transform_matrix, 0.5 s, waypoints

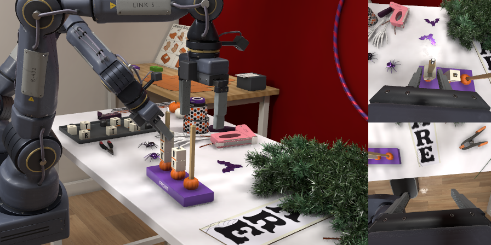R 321 -501 302, 0 0 -100, 0 -100 0, 110. L 462 -129 142, 64 -6 -77, -9 -100 0, 38. Base. Camera -254 -1316 571, 53 80 -27, 84 -54 3
right matrix: 1.000 0.000 -0.002 0.321 0.000 -1.000 0.001 -0.501 -0.002 -0.001 -1.000 0.302; gripper: 0.110
left matrix: 0.765 -0.087 0.639 0.462 -0.066 -0.996 -0.056 -0.129 0.641 0.000 -0.767 0.142; gripper: 0.038
base: 0.000 0.000 0.000

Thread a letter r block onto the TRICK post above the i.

right matrix: 1.000 0.000 -0.001 0.321 0.000 -1.000 0.000 -0.501 -0.001 0.000 -1.000 0.303
left matrix: 0.765 0.079 0.639 0.415 0.061 -0.997 0.051 -0.068 0.641 0.000 -0.767 0.150
